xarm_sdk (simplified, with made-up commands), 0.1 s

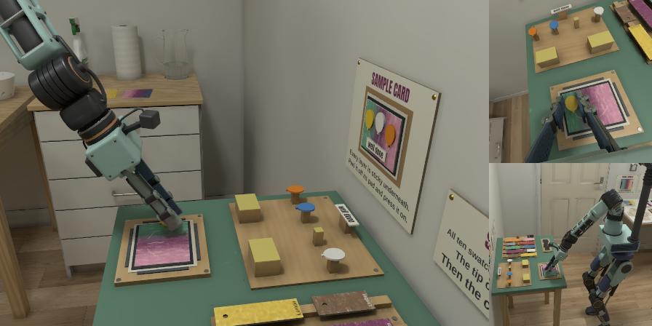R 520 183 43, 51 2 -86, 3 -100 -1, 29. Camera 564 -470 428, 12 90 -41, 99 -13 1
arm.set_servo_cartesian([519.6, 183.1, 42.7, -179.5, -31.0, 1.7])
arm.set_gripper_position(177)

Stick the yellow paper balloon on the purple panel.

arm.set_servo_cartesian([519.6, 183.1, 39.7, -180.0, -30.8, 2.0])
arm.set_gripper_position(168)
